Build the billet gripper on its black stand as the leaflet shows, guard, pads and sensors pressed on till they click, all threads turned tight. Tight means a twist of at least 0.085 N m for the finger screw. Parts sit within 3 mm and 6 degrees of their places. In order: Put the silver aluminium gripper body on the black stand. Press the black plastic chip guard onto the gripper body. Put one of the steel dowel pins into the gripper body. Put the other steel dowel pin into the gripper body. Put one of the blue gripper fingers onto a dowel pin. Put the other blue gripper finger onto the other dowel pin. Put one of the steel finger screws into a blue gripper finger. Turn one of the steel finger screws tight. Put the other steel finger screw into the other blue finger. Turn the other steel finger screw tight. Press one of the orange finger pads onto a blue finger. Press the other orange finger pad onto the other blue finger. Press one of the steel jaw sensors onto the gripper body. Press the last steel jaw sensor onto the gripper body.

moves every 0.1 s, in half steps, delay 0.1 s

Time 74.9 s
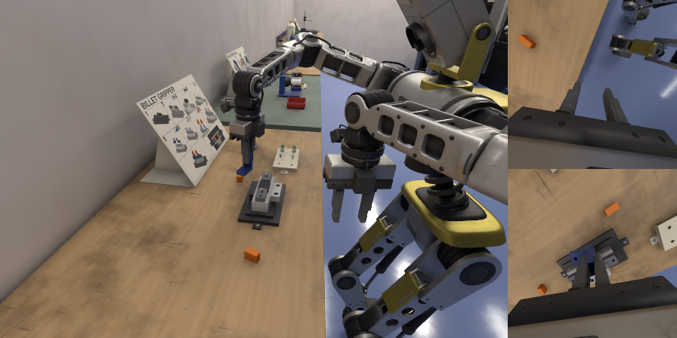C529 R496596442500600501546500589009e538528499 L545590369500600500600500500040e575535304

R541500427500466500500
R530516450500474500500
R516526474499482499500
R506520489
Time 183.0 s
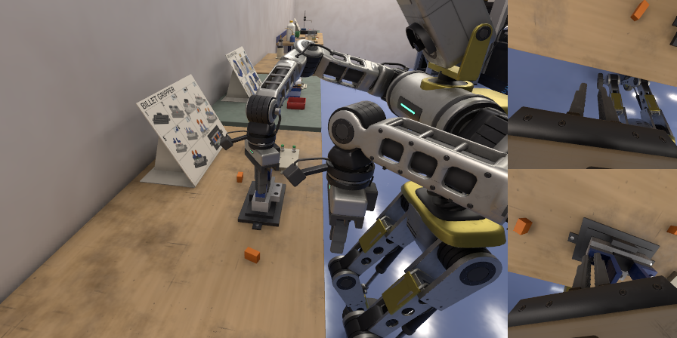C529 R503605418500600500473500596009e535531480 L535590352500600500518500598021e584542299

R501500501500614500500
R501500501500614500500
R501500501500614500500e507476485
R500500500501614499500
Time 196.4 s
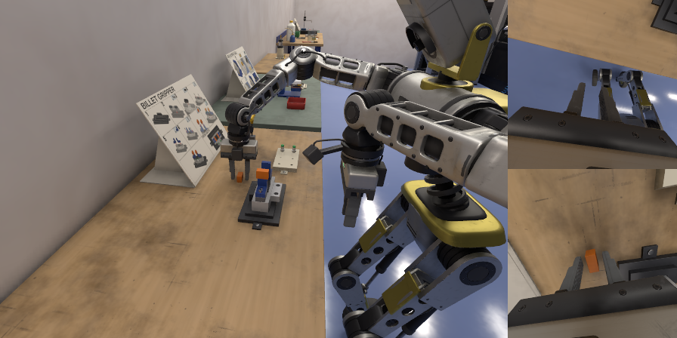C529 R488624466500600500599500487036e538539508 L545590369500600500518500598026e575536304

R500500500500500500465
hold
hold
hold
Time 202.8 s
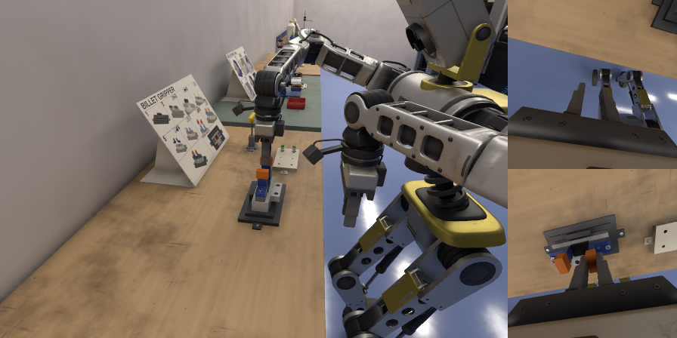C529 R508596440500600500519500598016e540526503 L545590369500600500518500598026e575536304

R500520500
R500518500
R500524500
R500524500
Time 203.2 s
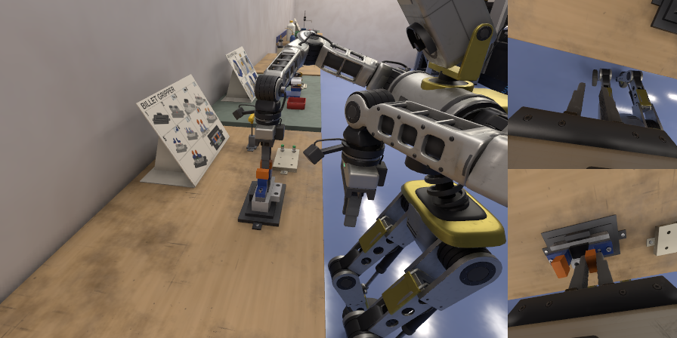C529 R508598440499600500519500598016e540527503 L545590369500600500518500598026e575536304

R500524500
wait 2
R500516500
R500508500
R500502500
R500496500
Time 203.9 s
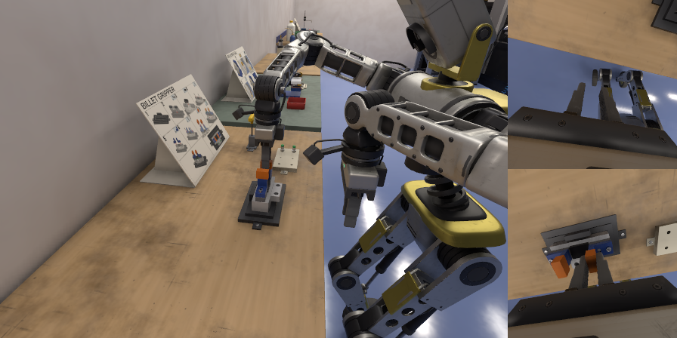C529 R508598440500600500519500598016e540527503 L545590369500600500518500598026e575536304

R500494500
hold
hold
R500494500501500501511
hold
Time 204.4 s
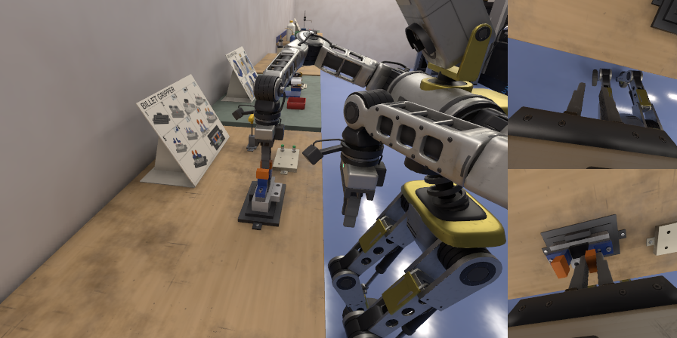C529 R508598440500600500519500598016e540527503 L545590369500600500518500598026e575536304

hold
hold
R500492500
R500472500
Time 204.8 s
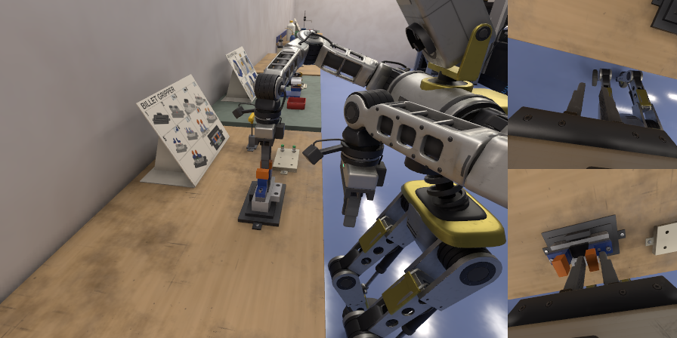C529 R508597440499600501519500598027e540527503 L545590369500600500518500598026e575536304

R501458510500502500500
R506460530500506500500
R514472556500510500500
R523486583499512499500
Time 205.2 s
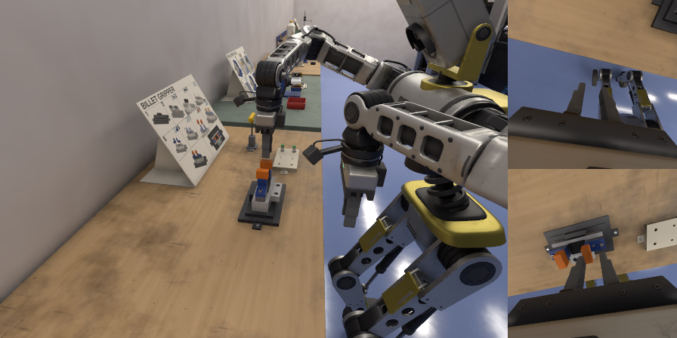C529 R509589444499600501522500598027e542524506 L545590369500600500518500598026e575536304

R527500601499514499500
R528512608500516500500e556504588
R528518608501516499500
R529520605501514499500
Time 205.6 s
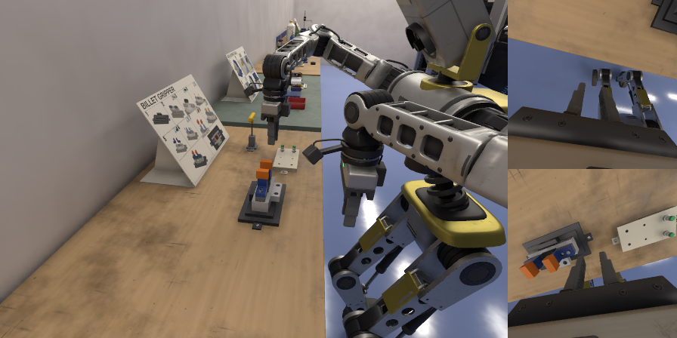C529 R514590466499600500532500595027e552524523 L545590369500600500518500598026e575536304

R529524605501514499500
R527528604500516500500
R527532604500516500500
R526536602501516499500
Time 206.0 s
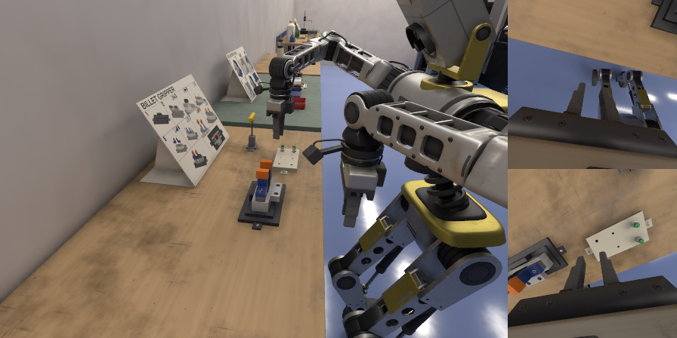C529 R520595488499600500543501590027e566530540 L545590369500600500518500598026e575536304

R524540598501514499500
R525544593501514499500e568536537
R519544573500512500500e556532527
R512540547500510500500e535530516
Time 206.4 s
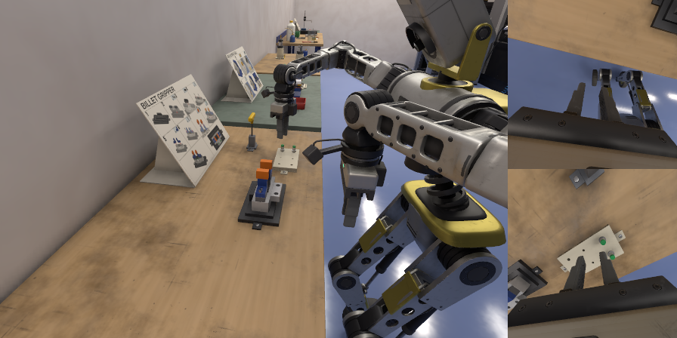C529 R525604509500600500552500585027e582539550 L545590369500600500518500598026e575536304

R505530523e511522506
R500514508
hold
hold
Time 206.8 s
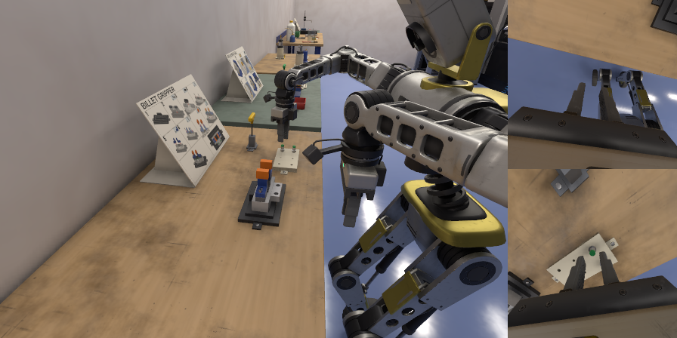C529 R526609513500600500555500584027e586543552 L545590369500600500518500598026e575536304

hold
R501518499
R500536500
R500544500
R500538500
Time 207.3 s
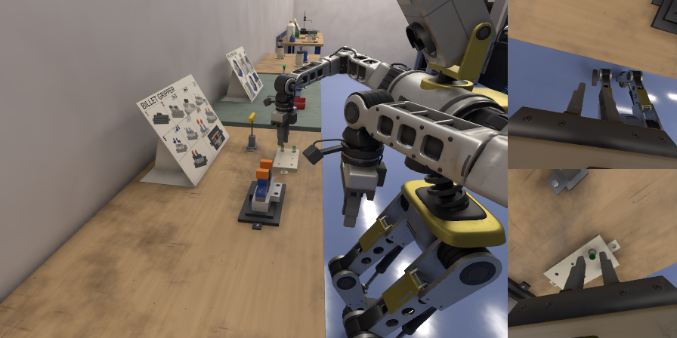C529 R526614513500600500555500584027e586544552 L545590369500600500518500598026e575536304

R500524500501500501500
hold
R500500500
hold
R500500500500500500474
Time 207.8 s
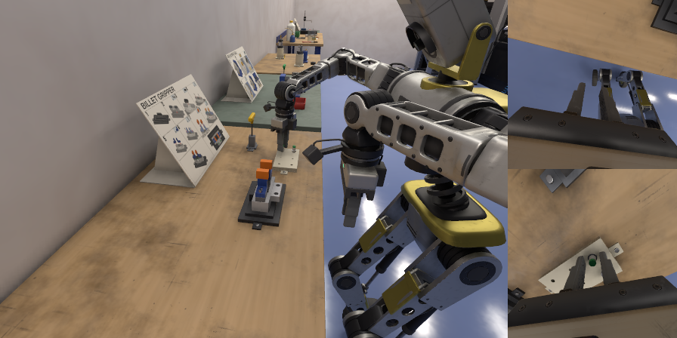C529 R526618513500600500555500584027e585545552 L545590369500600500518500598026e575536304

hold
hold
hold
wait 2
R500482500
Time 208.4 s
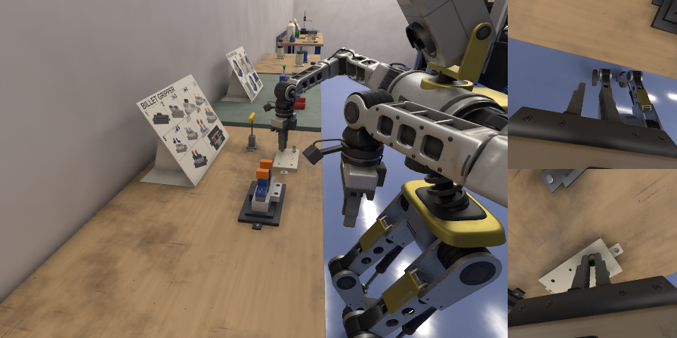C529 R526618513500600500555500584011e585545552 L545590369500600500518500598026e575536304

R502464496
R512456478500494500500
R524458455500490500500
R534462432500486500500
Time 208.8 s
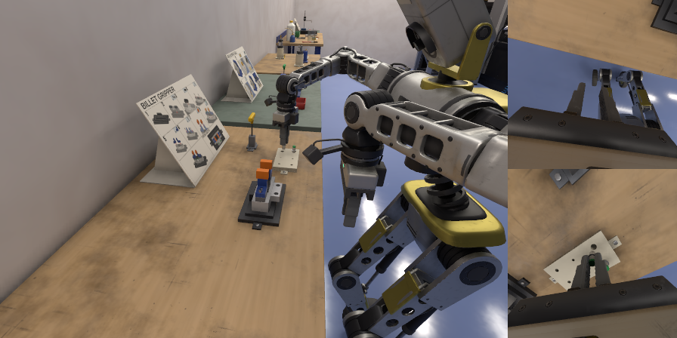C529 R528611510500600500553500585011e586544552 L545590369500600500518500598026e575536304

R540468415500484500500
R540472406500482500500e459468481
R534476402499482499500e444460470
R522480399499482499500e428458456
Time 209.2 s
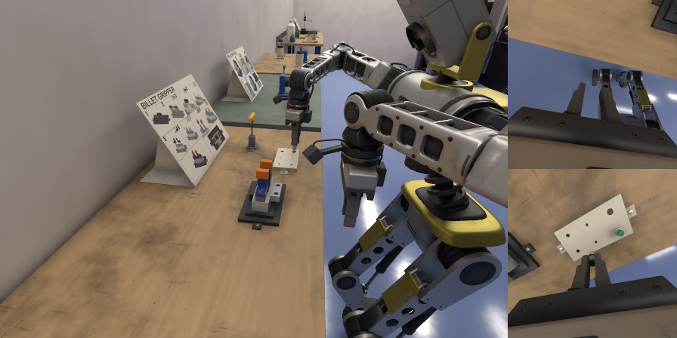C529 R536604492499600501542500591011e581540550 L545590369500600500518500598026e575536304

R512482397499482499500
R500484395499482499500
R486488395499482499500
R469490397499482501500
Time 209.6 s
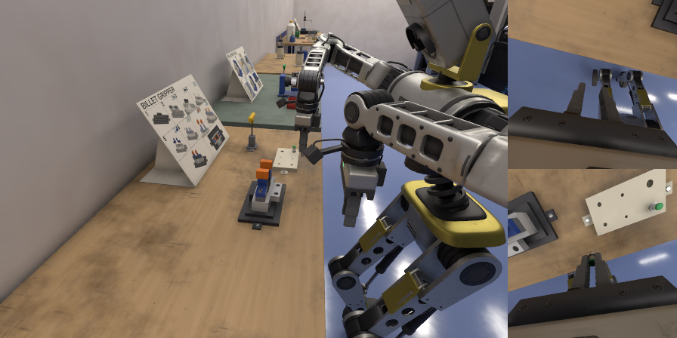C529 R538600470500600501529499596011e564531538 L545590369500600500518500598026e575536304

R457492403499482501500
R447498410500484500500e436492412
R437504416500484500500e446496414
R433510423499482501500
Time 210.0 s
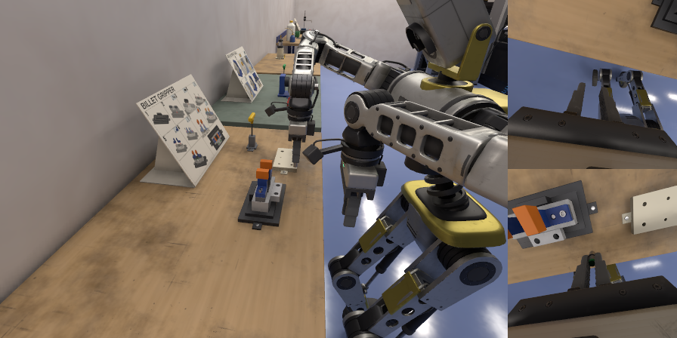C529 R529599450500600501517499599011e547528519 L545590369500600500518500598026e575536304

R435516435499484501500
R453524456499488501500
R474528478499492501500
R489520494
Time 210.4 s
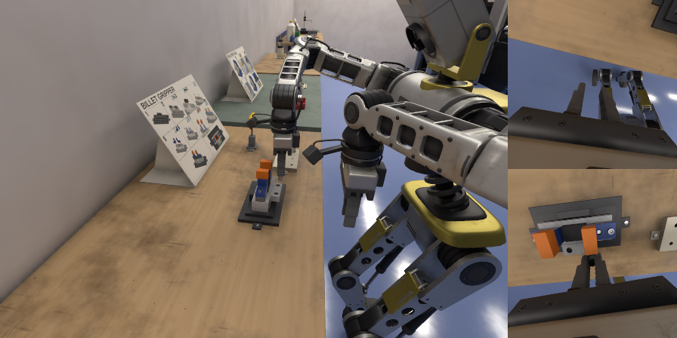C529 R517603437500600501506499600011e539531504 L545590369500600500518500598026e575536304

R494508500
hold
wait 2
R501502501
R501504501
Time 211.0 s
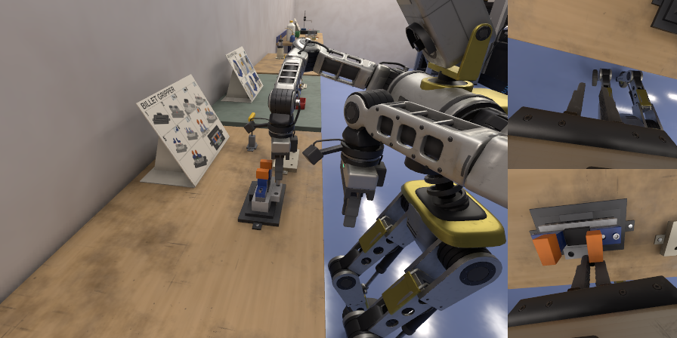C529 R516605437499600500506500600011e538532503 L545590369500600500518500598026e575536304

R499508501
R499512501
R500514500
hold
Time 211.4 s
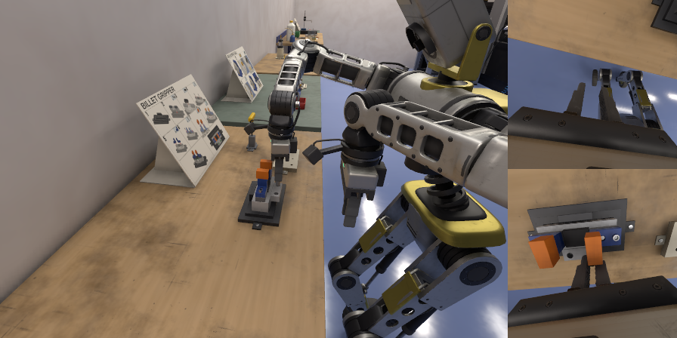C529 R516607437500600500506500600011e538533503 L545590369500600500518500598026e575536304

hold
R500500500
hold
R500502500
R500508500
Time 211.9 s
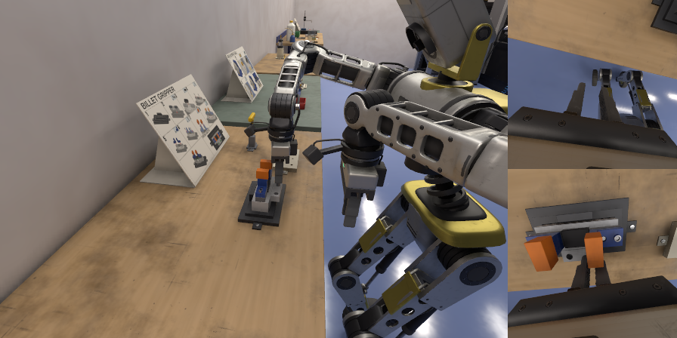C529 R517608437500600500506500600011e538534503 L545590369500600500518500598026e575536304

R500516500
R500518500
R500518500
R500520500
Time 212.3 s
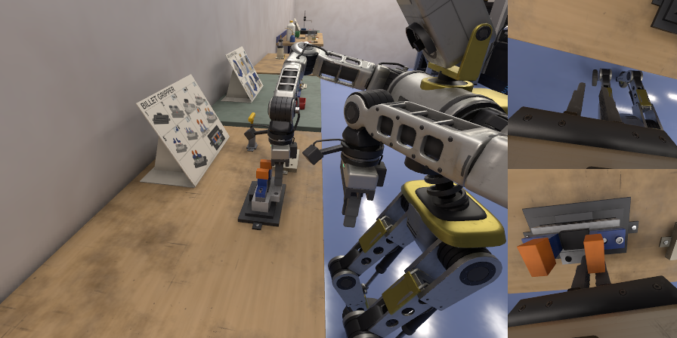C529 R516610437499600500506500600011e538535503 L545590369500600500518500598026e575536304

R500526500
hold
R499526501
hold
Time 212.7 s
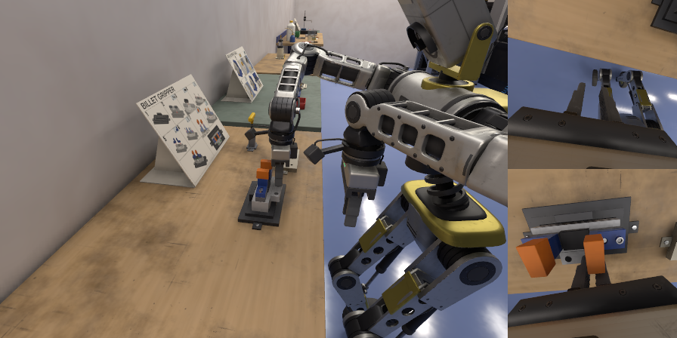C529 R517610437499600500506500600011e537535503 L545590369500600500518500598026e575536304

hold
R499518501
R499510501
R500502500
R500496500
R500494500
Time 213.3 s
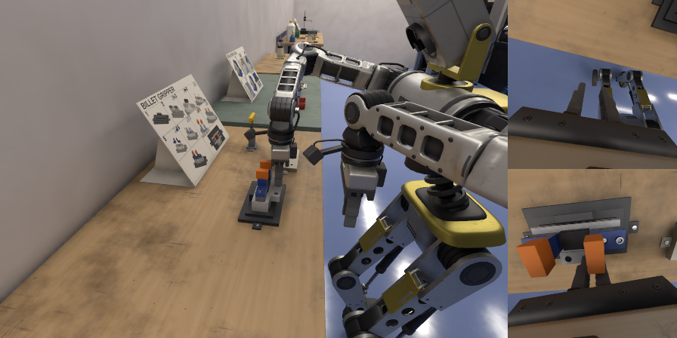C529 R517610437500600500506500600011e537535503 L545590369500600500518500598026e575536304

hold
hold
R500494500500500500513
hold
hold
